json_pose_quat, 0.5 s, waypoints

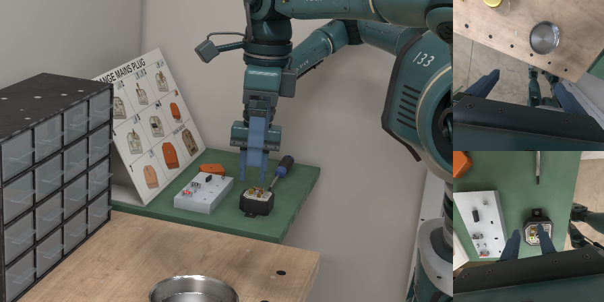R 403 -309 68, 1 0 -100, -100 0 -1, 34. L 364 262 341, 0 0 -100, 0 -100 0, 110. Base. Camera 304 1292 694, 9 -94 -34, -99 -13 7
{"right": {"position": [0.403, -0.309, 0.068], "rotation": [0.002, -0.707, 0.708, -0.004], "gripper": 0.034}, "left": {"position": [0.364, 0.262, 0.341], "rotation": [0.000, -1.000, -0.001, 0.000], "gripper": 0.110}, "base": [0.000, 0.000, 0.000]}

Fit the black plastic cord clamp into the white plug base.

{"right": {"position": [0.469, -0.338, 0.068], "rotation": [0.000, -0.945, 0.326, -0.002]}}
